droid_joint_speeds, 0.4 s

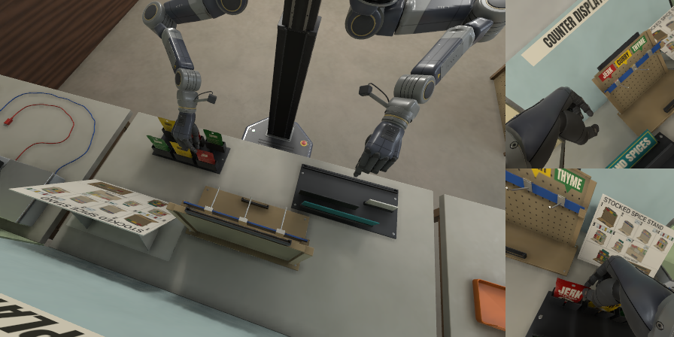R joints 75 67 -107 109 32 -47 67, 498 -234 125, 14 24 -96, 98 -16 11, 0, tips 15 40 125, 16 55 126, 6 43 75, -10 40 66, -21 39 60. L joints 86 98 -98 114 62 -21 37, 515 293 296, 41 -10 -91, -88 23 -42, 9, tips 15 -30 124, 15 -64 126, 6 -44 74, -10 -40 66, -22 -39 60. Torso joints 594. Base. Camera 870 99 874, -42 -13 -90, -29 96 0

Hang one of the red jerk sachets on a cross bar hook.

[0.00, 0.01, 0.01, 0.00, 0.02, 0.00, 0.00, 1.00, 0.003, 0.018, -0.009, 0.006, -0.018, -0.008, 0.000, 0.001, -0.011, 0.000, 0.000, -0.011, 0.001, -0.001, -0.008, 0.00, 0.00, 0.00, 0.00, 0.00, 0.00, 0.00, 0.91, 0.000, 0.000, 0.000, 0.000, 0.000, 0.000, 0.000, 0.000, 0.000, 0.000, 0.000, 0.000, 0.000, 0.000, 0.000, 0.000, 0.000, 0.000, 0.000]
